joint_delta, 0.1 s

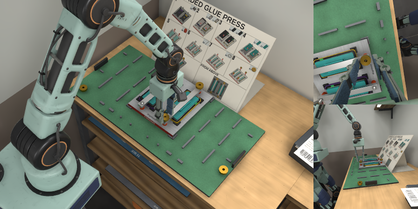R joints 10 28 -5 119 4 33 81, 435 -100 86, -1 0 -100, -99 14 1, 39. Torso joints 415. Base. Camera -250 -516 1137, 52 34 -78, 56 -83 1

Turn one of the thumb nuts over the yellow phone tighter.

R500508501500501492499500 B500500500
